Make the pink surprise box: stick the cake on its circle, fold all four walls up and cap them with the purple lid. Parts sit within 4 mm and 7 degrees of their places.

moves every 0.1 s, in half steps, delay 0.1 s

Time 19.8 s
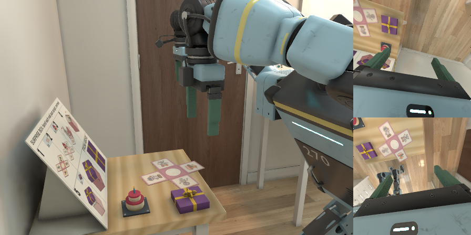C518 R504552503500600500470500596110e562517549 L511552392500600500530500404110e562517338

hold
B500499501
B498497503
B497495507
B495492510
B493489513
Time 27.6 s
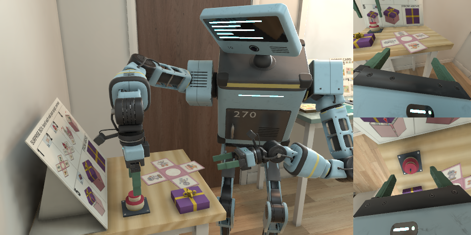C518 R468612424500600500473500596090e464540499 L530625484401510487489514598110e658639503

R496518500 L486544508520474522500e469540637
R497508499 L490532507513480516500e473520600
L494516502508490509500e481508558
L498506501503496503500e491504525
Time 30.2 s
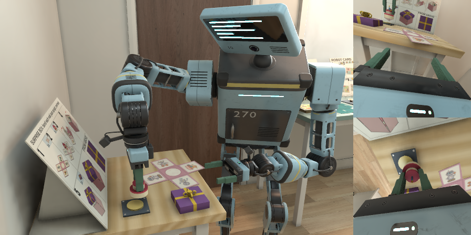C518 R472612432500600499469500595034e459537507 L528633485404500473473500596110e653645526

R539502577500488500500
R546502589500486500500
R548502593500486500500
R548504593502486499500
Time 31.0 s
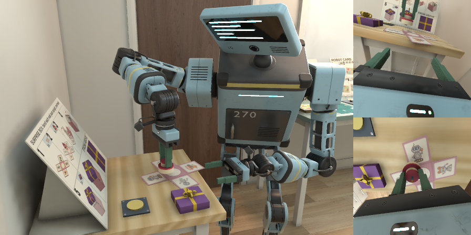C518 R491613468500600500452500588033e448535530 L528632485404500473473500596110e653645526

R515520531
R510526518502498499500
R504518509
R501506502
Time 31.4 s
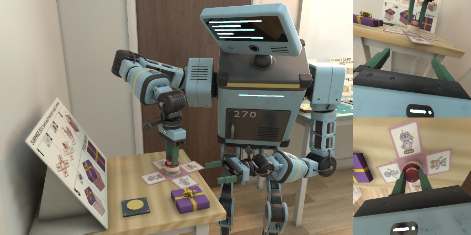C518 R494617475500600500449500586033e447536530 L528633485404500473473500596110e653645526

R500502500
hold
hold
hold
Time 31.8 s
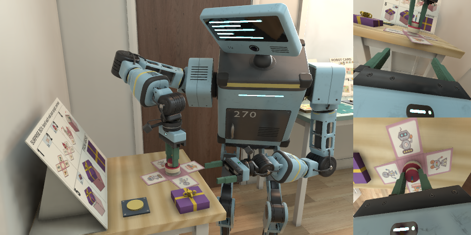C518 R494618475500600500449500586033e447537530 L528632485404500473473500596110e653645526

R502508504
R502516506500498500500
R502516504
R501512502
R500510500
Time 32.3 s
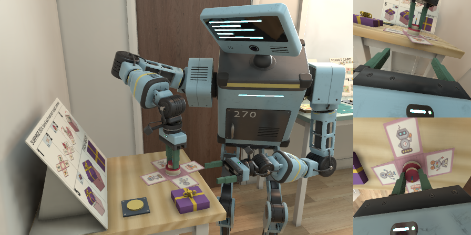C518 R494620475500600500448500585033e447537530 L528632485404500473473500596110e653645526

R500510500
hold
hold
R503498503 L497500497e496502506
R510486504500502500500 Le492502508
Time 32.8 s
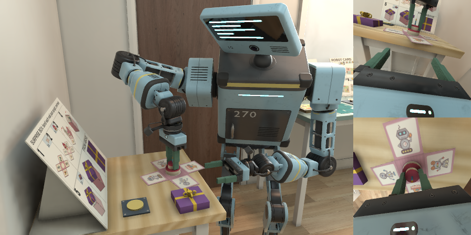C518 R494620476500600500448500585033e447537530 L528632485404500473473500596110e652645526

R522484506500506500500 L495498498
R536490509500508500500 L495498498e492500506
R553496512498510501500 L496498495e490500507
R570498516499514498500 L497498497e492500506
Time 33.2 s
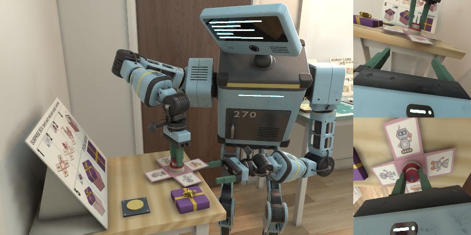C518 R500618477500600500452500588033e449534526 L527632484404500473473500596110e650645528

R583500521499518498500 L497498497e492500506
R590500523499518498500 L495500498e492500506
R590500523500518500500 Le492500508
R583500521500518500500e545492437 L497500499
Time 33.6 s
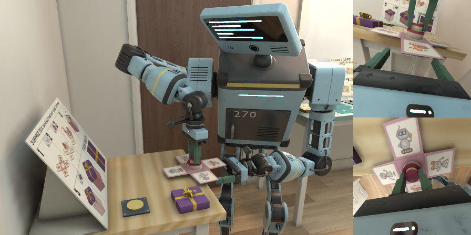C518 R518618482500600500464500593033e459527513 L526632484404500473473500596110e649645529

R562500517499514498500e525512457
R540500511501508497500e512522471 Le495500509
R521500504501504497500e502522484
R509500501e497518493 Le496500510
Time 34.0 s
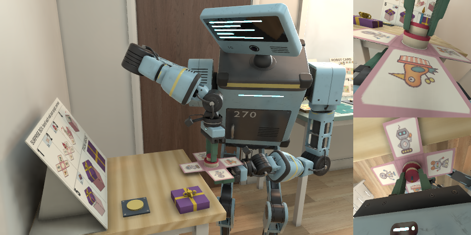C518 R530618486500600500472500596033e463531505 L526632483404500473473500596110e648645530

Re496510500
hold
hold
hold
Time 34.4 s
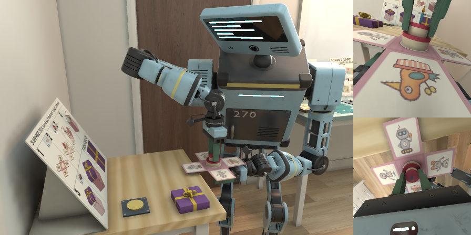C518 R531618486500600500473500596033e462532505 L526632483404500473473500596110e647645531

R498518501500502500500 L496500495500502500500
R496534500 L490500491
R490538498 L481502491
R488536497e490536496 L473500492
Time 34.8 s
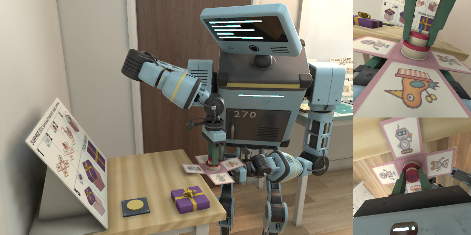C518 R529624485500600500473500596033e462535504 L523632482403500474474500597110e646645529

R486534497e481548502 L468498492
R484530498e484536504 L468496492
R488526498e492524501 L473496492
R493522499 L480496493
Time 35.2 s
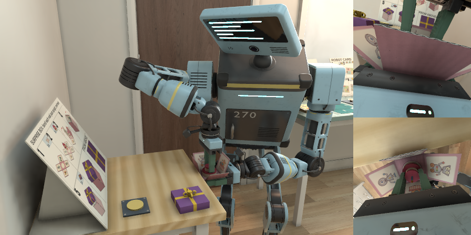C518 R527629485500600500473500596033e459542504 L517632480403500474474500597110e640645527

R496514500 L490500498
hold
L500500500
L500500500500500500490
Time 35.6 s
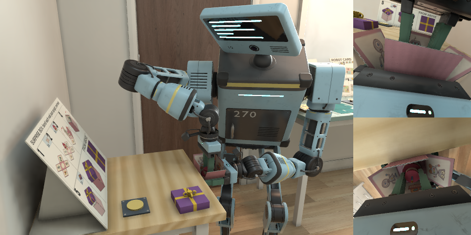C518 R526631485501600500473500596033e459543504 L516632480403500474474500597110e638645526

L500500500500500500490
L500502500502500499490
L500502500502500499490
L500500500500500500490
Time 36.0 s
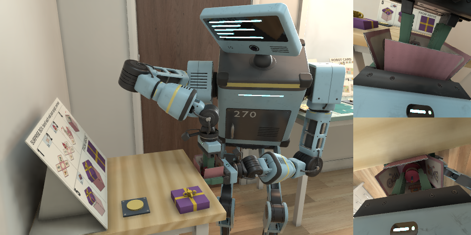C518 R526631485501600500473500596033e459543504 L516632480403500474474500597086e638645526

L500500500500500500490
hold
hold
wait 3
Le503500488
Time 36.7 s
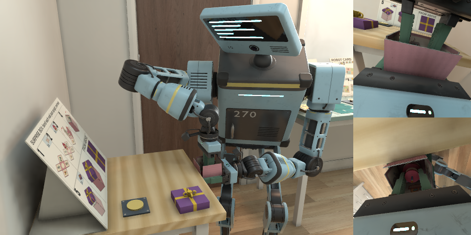C518 R526631485501600500473500596033e459543504 L516632480403500474474500597081e638645526

hold
R504494498 L502494499e507500486
R512478502 L510478502
R517460504 L517462504
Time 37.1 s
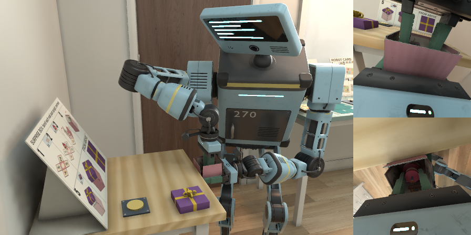C518 R527630485501600500473500596033e459542504 L516631480403500474474500597081e640645524

R515446505 L514448503
R506442504 L507442501
R496452500 L495452498
R481466497e487494525 L481466495
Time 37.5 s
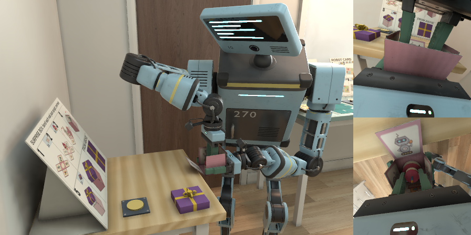C518 R529619485500600500473500596033e460535507 L519619481403500474474500597081e637645527

R466484491 L466482491
R451498486 L453498485e459492480
R434504482 L436504482e449486472
R427506481 L429506482e443482472
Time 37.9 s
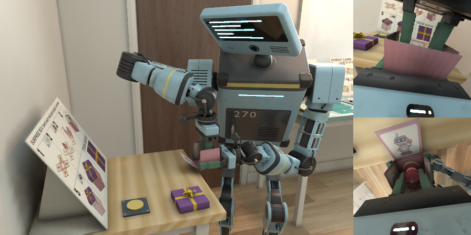C518 R519616482501600500473500596033e453538516 L508617478403500474474500597081e627643524

R437508483 L439506485e454484469
R454510489499500503500 L456512488e471488469
R473518492 L475518493e487492479
R488522497 L490522496
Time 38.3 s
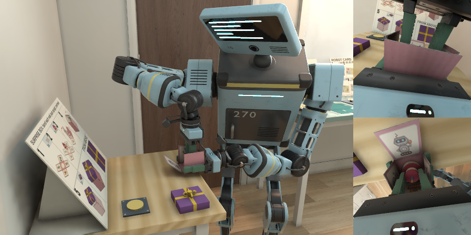C518 R508618480500600500473500596033e448542523 L498619475403500474474500597081e620640518

R495514498 L496514500
R498506501 L498506501
R500502500
L500504500
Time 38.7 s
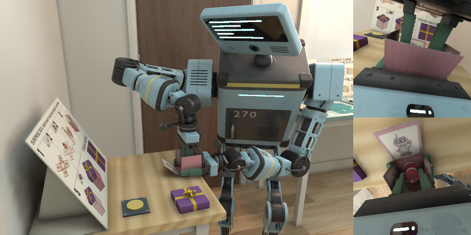C518 R507620479500600500473500596033e448542523 L497621475403500474474500597081e620640517

hold
hold
hold
R502498499
hold
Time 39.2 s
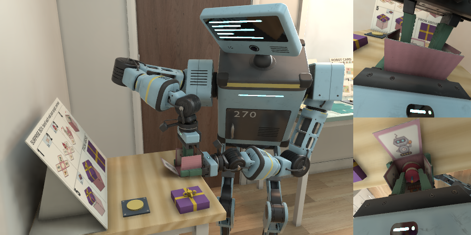C518 R508620479500600500473500596033e448542523 L497621475403500474474500597081e620640517

R501498497
R503500497
hold
R500500500500500500510
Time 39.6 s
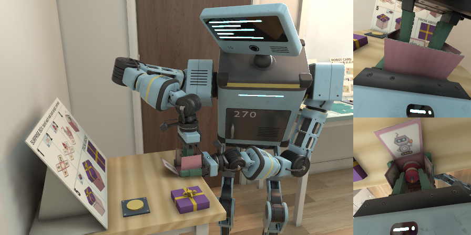C518 R508620479500600500473500596033e448542522 L497621475403500474474500597081e620640517

R500500500500500500506
R500500500
hold
hold
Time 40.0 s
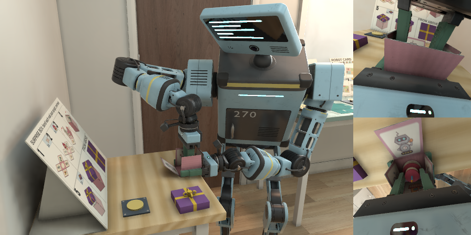C518 R508620479500600500473500596039e448542522 L497621475403500474474500597081e620640517

R500504500
R500510500
R500510500
R500508500
hold
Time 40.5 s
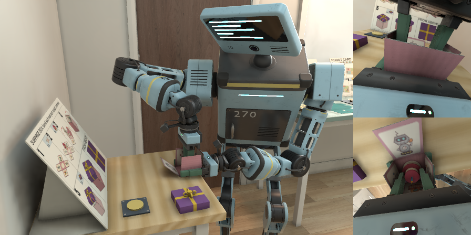C518 R508621479500600500473500596039e448542522 L497621475403500474474500597081e620640517

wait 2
R500482500
R500454500
R500436500
R499438498500500500505e498482516
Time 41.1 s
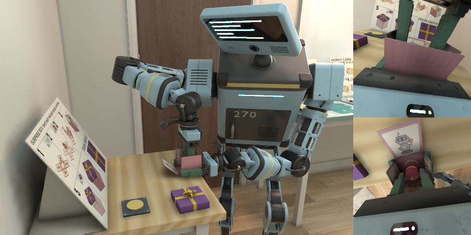C518 R508615479500600500473500596039e448539524 L497621475403500474474500597081e620640517

R499454487
R499472472502500499516
R499488452502498499500
R500498435500498500518
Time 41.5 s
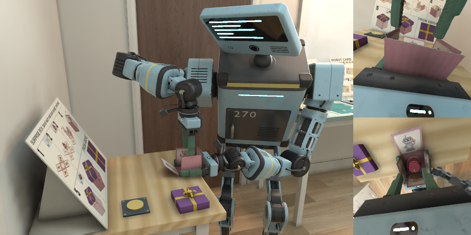C518 R508606475500600500473500596055e450536522 L497621475403500474474500597081e620640517

R499502416500496500500
R499504400500496500521e534504438
R499506394500496500500
R499506394500496500515
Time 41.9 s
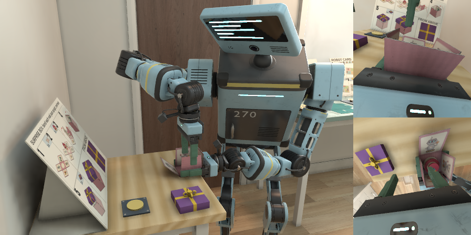C518 R508607452500600501470499595089e458536509 L497621475403500474474500597081e620640517

R499504405
R499510420497498499507
R498524438
R498538453498498501500
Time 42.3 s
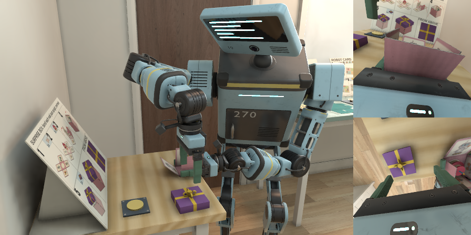C518 R508609434501600501469500595109e467538498 L497621475403500474474500597081e620640517

R497544473
R500542489e502528488
R499526498e496524495
R497510499e497516497
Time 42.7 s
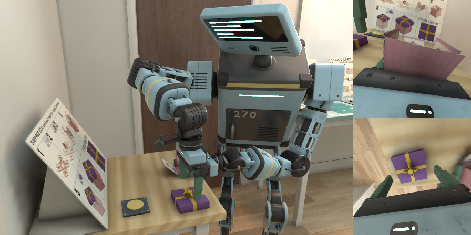C518 R508617431500600500468500595109e468543494 L497621475403500474474500597081e620640517

R500502500e497510499
R500502500e497510499
Re494510502
hold
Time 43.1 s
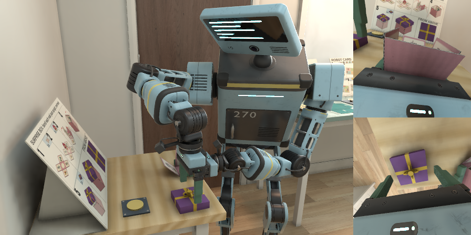C518 R507618431500600500468500595109e467545495 L497621475403500474474500597081e620639517

hold
hold
R499510498
R498520496
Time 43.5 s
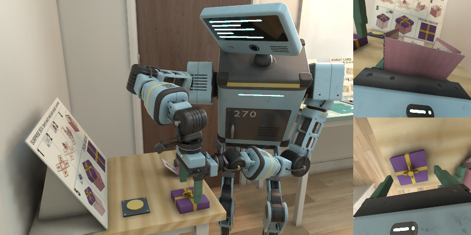C518 R507618430500600500468500595109e467546494 L497621475403500474474500597081e620639517

R498532496
R499536498500500500491
R500528500
R502516499
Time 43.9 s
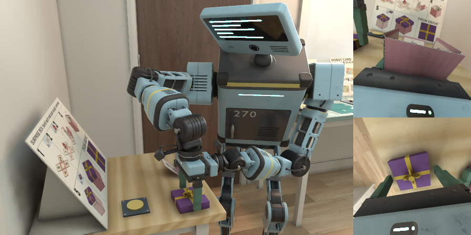C518 R507625430500600500468500595100e468549493 L497621475403500474474500597081e620639517

R500508500
R500504500
hold
R500500500500500500482
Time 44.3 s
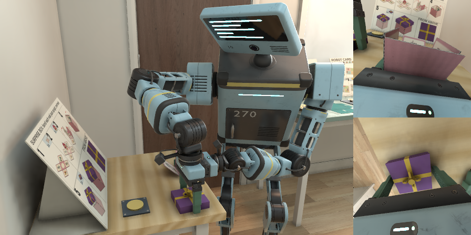C518 R507626430500600500468500595100e468549493 L497621475403500474474500597081e620639517

hold
hold
hold
hold
hold
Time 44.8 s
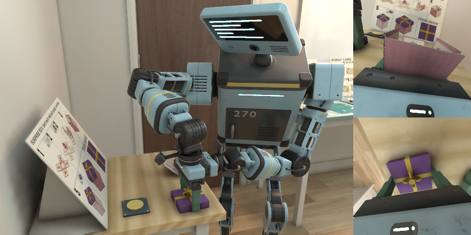C518 R507626430500600500468500595086e468549493 L497621475403500474474500597081e620639517

R500500500500500500523
hold
hold
hold
hold
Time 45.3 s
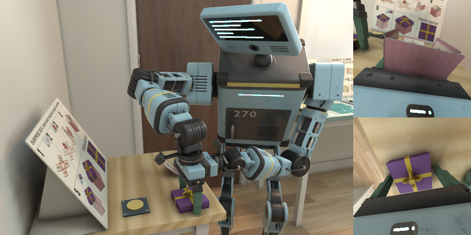C518 R507626430500600500468500595109e468549493 L497621475403500474474500597081e620639517

hold
R500488500
R500468500
R500454500
R500454500
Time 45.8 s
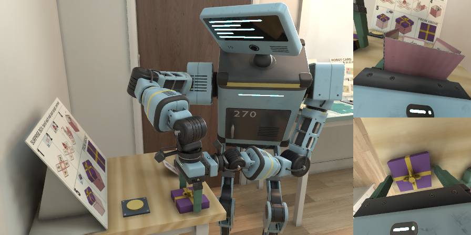C518 R507622430500600500468500595109e468546494 L497621475403500474474500597081e620639517

R500470500
R500494500
R498508501
R498508501
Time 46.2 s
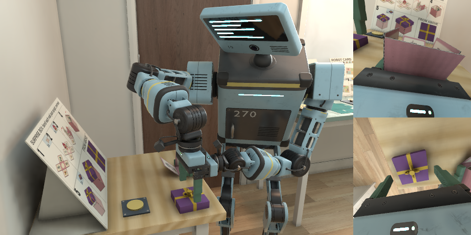C518 R507617430500600500468500595109e468545494 L497621475403500474474500597081e620639517

hold
hold
hold
hold
R502512499
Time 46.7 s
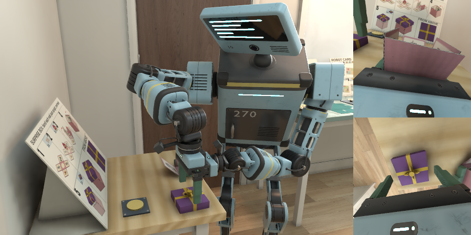C518 R507618430500600500468500595109e468545495 L497621475403500474474500597081e620639517

R502522499
R500532500
R500534500500500500490
R500530500
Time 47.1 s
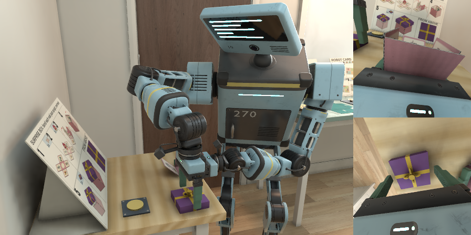C518 R507625430500600500468500595099e468548493 L497621475403500474474500597081e620639517

R500518500
R500508500
hold
hold
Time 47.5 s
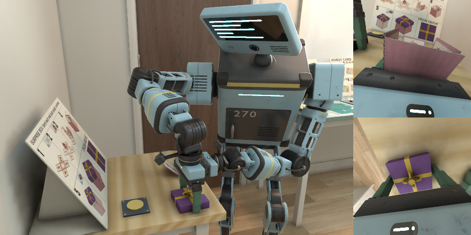C518 R507626430500600500468500595099e468549493 L497621475403500474474500597081e620639517

R500500500500500500482
hold
hold
hold
hold
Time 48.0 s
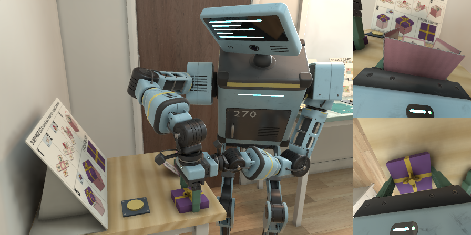C518 R507626430500600500468500595086e468549493 L497621475403500474474500597081e620639517

hold
R499500498500500500524
hold
R500500500
hold
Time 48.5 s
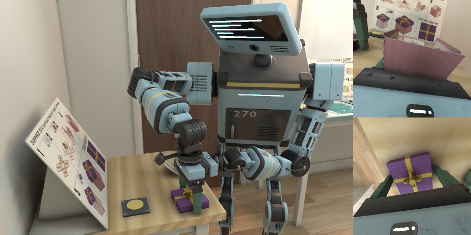C518 R507626430500600500468500595110e468549493 L497621475403500474474500597081e620639517

R500488500e497502503
R500466500
R498454501
R500452500
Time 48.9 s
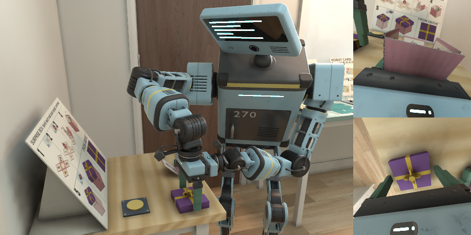C518 R507620430500600500468500595110e468547494 L497621475403500474474500597081e620640517

R501472502
R500494500
R498508501
R498508501
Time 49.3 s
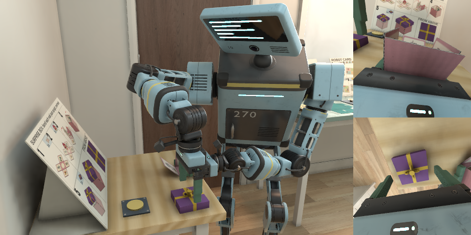C518 R507617430500600500468500595110e468545495 L497621475403500474474500597081e620640517

hold
hold
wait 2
R500510500
R500522500
